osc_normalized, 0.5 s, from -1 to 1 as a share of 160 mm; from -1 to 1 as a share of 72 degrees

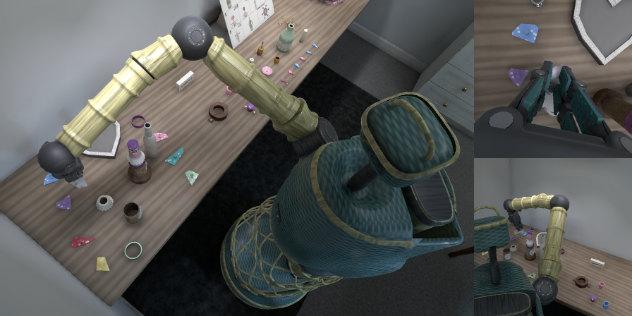R 878 -175 150, 13 -27 -95, -89 -45 1, 13. Base. Camera 538 294 1154, -19 -45 -87, -98 8 17

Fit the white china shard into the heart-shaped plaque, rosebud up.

[0.094, -0.581, -0.029, -0.008, 0.002, -0.440, 0.86, 0.000, 0.000, 0.000]
